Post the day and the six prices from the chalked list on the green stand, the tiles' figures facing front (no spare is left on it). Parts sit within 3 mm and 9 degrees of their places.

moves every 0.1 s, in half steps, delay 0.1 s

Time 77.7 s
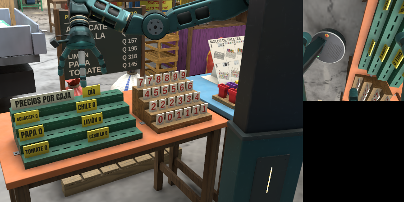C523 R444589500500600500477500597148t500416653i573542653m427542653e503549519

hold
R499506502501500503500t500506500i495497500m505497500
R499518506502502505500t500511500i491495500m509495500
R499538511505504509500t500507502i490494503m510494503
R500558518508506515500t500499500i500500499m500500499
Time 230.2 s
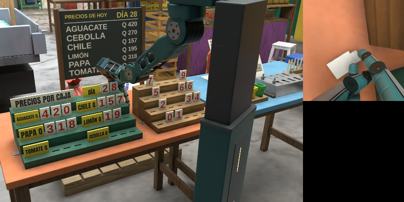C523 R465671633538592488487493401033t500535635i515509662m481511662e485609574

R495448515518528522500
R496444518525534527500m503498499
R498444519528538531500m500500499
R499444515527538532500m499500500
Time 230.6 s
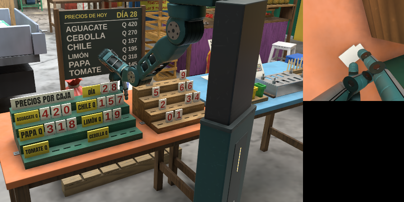C523 R464661636522598496469503405031t500535635i515509662m484509662e488613572

R501446512524538533500m499500500
R503448508522538533500
R504454506519534529500
R505464504516526523500
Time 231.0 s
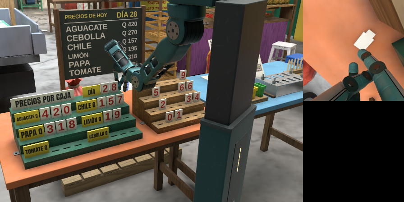C523 R463649640498599513441509419030t500535635i515509662m484509662e493617570

R504478502510518516500
R500486500506512510500
R500494500505506504500
R500498500502502501500
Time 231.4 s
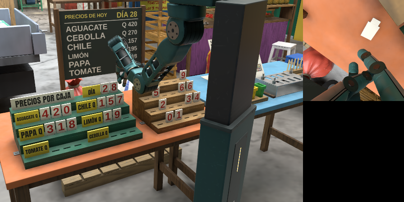C523 R464643640487596523429507430030t500535635i515509662m484509662e495619569

hold
hold
Rt500500501i501500500
Rt500485512i509505501m491505501
Rt500453525i524514502m476514502
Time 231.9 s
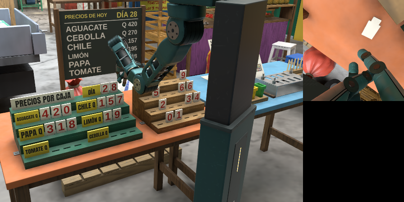C523 R464643641487596524428508431030t500534636i516509662m484509662e495619569

Rt500423524i542524497m458524497
Rt500405506i547527491m454527491
Rt500434495i533519490
Ri520511492m480511492
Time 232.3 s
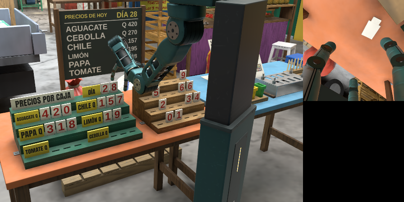C523 R464643641487596524428508431116t500440661i560535659m440535659e495619569

Rt500485494
hold
Rt500499498i499499499m501499499
R501494498502506505500t500508499i493496499m507496499
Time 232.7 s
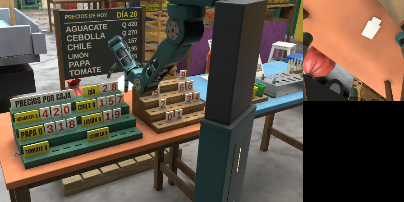C523 R464643641487596524428508431148t500417653i573542653m427542653e495619569

R502486496506512511500t500513500i490494500m510494500
R504478497511520519500t500510500i490494500m510494500
R504472497516528523500t500507500i490494500m510494500
R502468496517534530500t500504500i490494500m510494500
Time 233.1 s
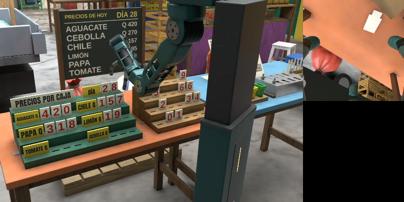C523 R464639640481593532420504440123t500430653i561535653m439535653e496620568

R500470496519538535500t500504500i490494500m510494500
R498474499521540536500t500506500i490494500m510494500
R497478501521540536500t500507500i490494500m510494500
R496482505520540538500t500508500i490494500m510494500
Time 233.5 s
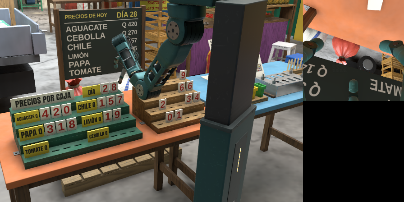C523 R463632640470580552407489464100t500437653i548528653m452528653e498623564

R496486509519540540500t500509500i490494497m510494497
R495486515521538541500t500509500i490494492m510494492
R496488518520536542500t500509499i490494488m510494488
R495488520519534544500t500509499i496497493m504497493
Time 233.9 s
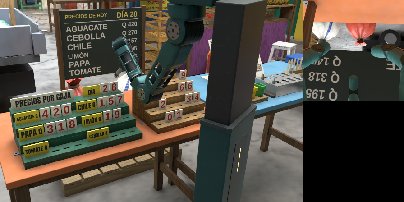C523 R462629643467561572407464488071t500448653i534520647m466520647e499626560

R497488521518532546500t500512492i497499495m503499495
R499490522517532548500t500512489
R501492521515530549500t500507496i497498498m503498498
R503494517512530550500t500503503i493496497m507496497
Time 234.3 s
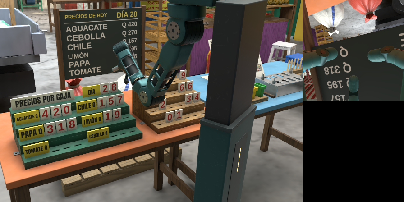C523 R462626648470539587424435503054t500463644i530517640m470517640e502628557

R503494512509530551500t500500499i501500500m499500500
R504498511505528551500t500502495i501500500m499500500
R506502507499528553500t500504495i498499499m502499499
R505504504497528554500t500500497i502501501m498501501
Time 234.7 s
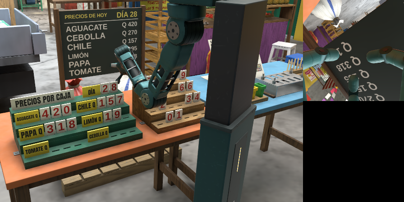C523 R463625651478523595456411512050t500465642i528516639m472516639e504630555

R504504502495526553500t500499498
R503506499491526551500m497502501
R503508495487526551500
R501510494484526552500
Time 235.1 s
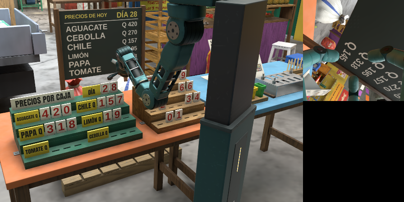C523 R464626651489522597497402521052t500465640i530517640m470517640e505630555

R500512491484526552500
R496512489482526551500
R495514487481524549500
R493514486481526549500
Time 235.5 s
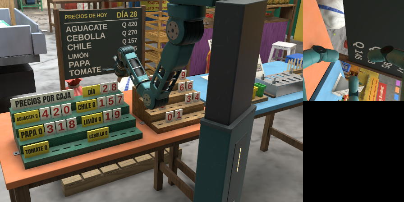C523 R464629649498531595539413529053t500465640i530517640m470517640e506630555

R493516486480528548500
R494516489481530546500
R496518489482532547500
R495522491483534545500
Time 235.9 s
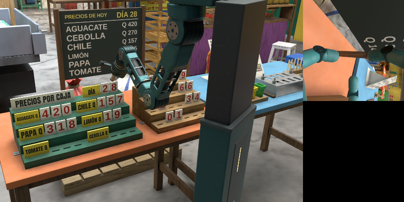C523 R462632646505545589572437527053t500465640i530517640m470517640e506630555

R495524491481534544500
R494528493482534542500
R495534496480536542500
R495540497475536539500
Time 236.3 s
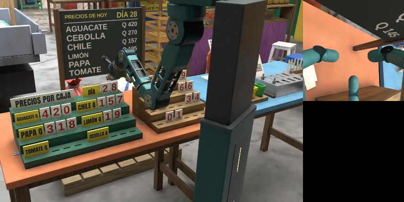C523 R462639644511559580594467511053t500465640i530517640m470517640e507631554

R495546497471538537500
R495550497469536534500
R495554496466536530500
R498554495463536527500
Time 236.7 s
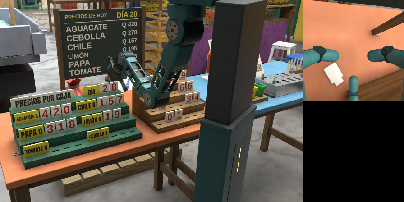C523 R460649643512578562599494488053t500465640i530517640m470517640e506630556

R499554493461536526500
R498552490459534525500
R497550488458534522500
R500546487458534520500
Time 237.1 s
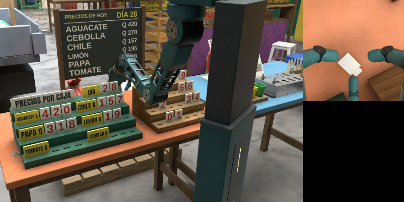C523 R460662641509594533592505462053t500465640i530517640m470517640e505628561

R501544485458534518500
R500542487465530512500
R499538488473522510500
R499532493486512507500
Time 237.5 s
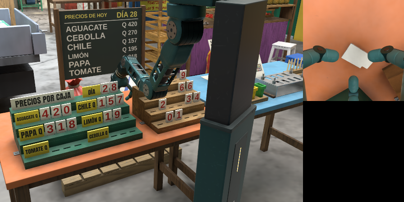C523 R459672637502600504580501441053t500465640i530517640m470517640e505625567

R499526497
R501516498
R501504498500500500500
R500500500
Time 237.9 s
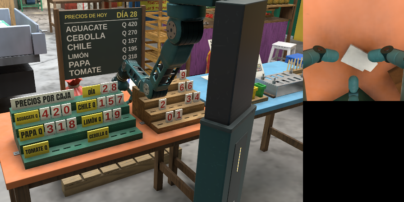C523 R459676636500600500578500438053t500465640i530517640m470517640e505624568

hold
hold
R500508500
R499516502500502500500
R499518502
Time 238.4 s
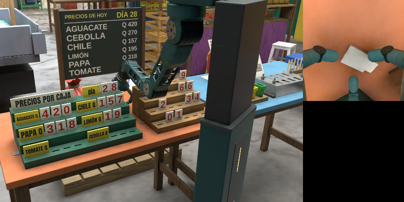C523 R459677636500600500578500438053t500465640i530517640m470517640e505624568

R500514500
R500510500
hold
hold
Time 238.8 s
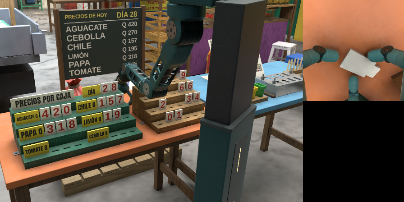C523 R459680636500600500578500437053t500465640i530517640m470517640e505624568

hold
R500500500
R500502500
R500504500
R500504500
hold
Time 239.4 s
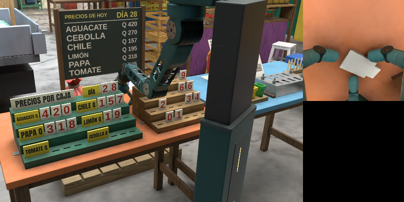C523 R459680636500600500578500437053t500465640i530517640m470517640e505624568

R500502500
R500504500
hold
hold
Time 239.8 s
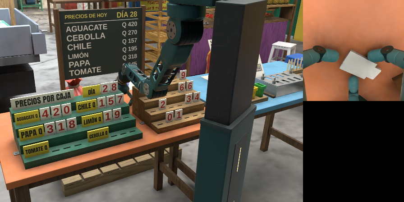C523 R459681636500600500578500437053t500465640i530517640m470517640e505624568

Rt500503497i498499496m502499496
Rt500506497i496498497m504498497
Rm504498498
Ri496498499m504498499
Ri495497499m505497499
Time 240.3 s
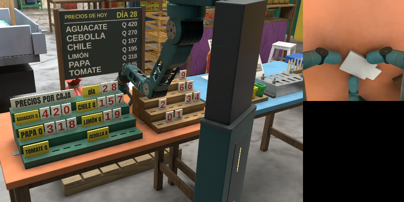C523 R459681636500600500578500437045t500470637i527515637m473516637e505624568

Ri499499499m501500499
Rt500503499
Rt500506500
Rt500505500
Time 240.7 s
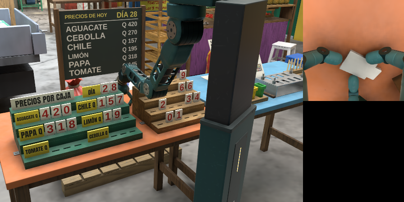C523 R459681636500600500578500437043t500472637i526515637m473515637e505624568

Rt500503500
Rt500502500
Rt500502500
Rt500502500
Rt500497500
Rt500499499i496498499m503498499
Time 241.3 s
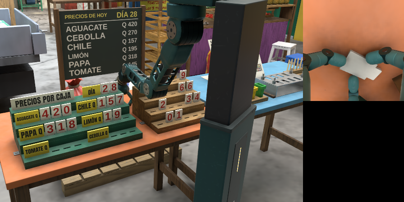C523 R459681636500600500578500437039t500478637i526515637m473516637e505624568

R500502500t500501498i495497497m505497497
hold
hold
Rm505497498
Ri495497498
R500502500
R500504500
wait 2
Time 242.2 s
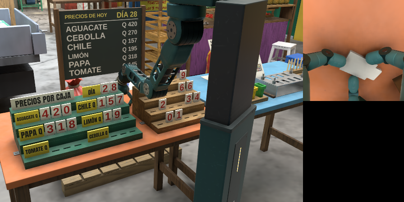C523 R459681636500600500578500437039t500478635i526515636m473516636e505624568

hold
hold
R501504498
hold
R501502498
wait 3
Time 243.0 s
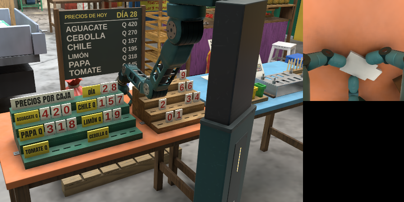C523 R459682636500600500578500437039t500478635i526515636m473516636e505624568

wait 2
R500498500
R500494500
R499488502
R499482502
R500478500
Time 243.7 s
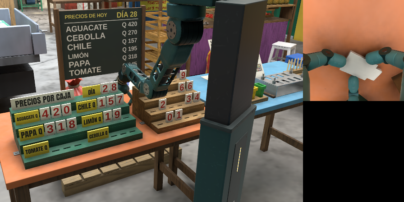C523 R459680636500600500578500437039t500478635i526515637m473516636e505624568

R500478500
R500476500
R500474500
R500470500
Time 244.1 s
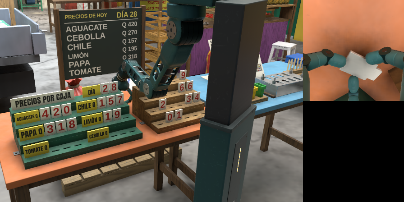C523 R459675636500600500578500437039t500478635i526515637m473516636e505624568

R500466500
R500468500
R500474500
R500484500
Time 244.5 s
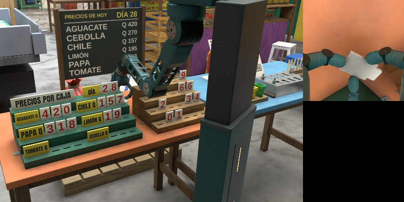C523 R459669636500600500578500437039t500478635i526515637m473516636e505623568

hold
hold
hold
R502490501504500497500
R505478503504496495500
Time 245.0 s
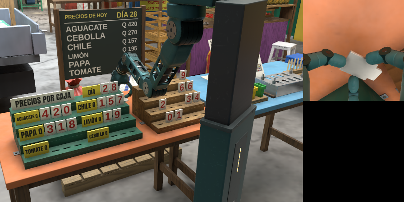C523 R459667636500600500578500437039t500478635i526515637m473516636e505623569

R511466505510488489500
R516456508517482479500
R520448505523474471500
R519444502525470465500
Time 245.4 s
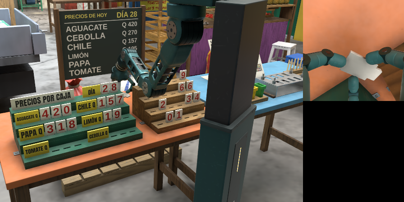C523 R462660638508599508582498443039t500478635i526515637m473516636e503623569

R515444496525468461500
R509442491523466460500
R501440483522466457500
R496440476520468457500
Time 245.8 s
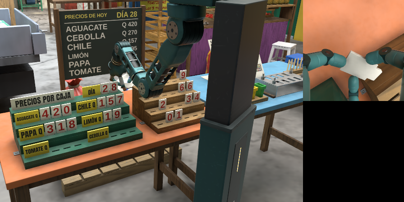C523 R466648638530591530591483463039t500478635i526515637m473516636e499623566

R489440468520470457500
R485438462520470457500
R483438457519470454500
R482438454519470454500
